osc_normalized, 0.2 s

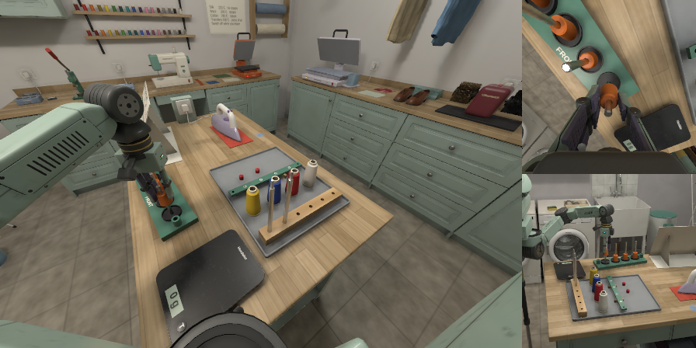R 664 83 999, 0 0 -100, -34 -94 0, 29. Base. Head -24 40. Camera 234 -34 1356, 70 -31 -64, -40 -91 0

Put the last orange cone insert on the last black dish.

[0.001, -0.001, -0.198, 0.000, 0.000, 0.000, 1.00, 0.000, 0.000, 0.000, 0.000, 0.000]
